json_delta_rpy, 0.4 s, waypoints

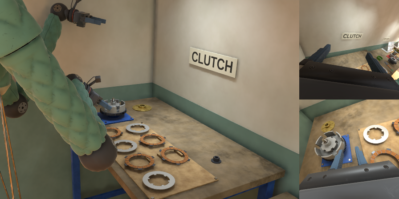R 655 188 921, 78 -7 -62, -13 -99 -5, 36. L 719 350 1299, 74 -65 -18, -66 -75 2, 110. Camera -54 -1024 1416, 59 74 -31, 79 -61 4

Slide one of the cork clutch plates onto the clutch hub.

{"right": {"position": {"x": -59.7, "y": -57.3, "z": -43.5}, "rotation": {"roll": 2.0, "pitch": 0.2, "yaw": 0.1}}, "left": {"position": {"x": 0.5, "y": 0.9, "z": -0.1}}}
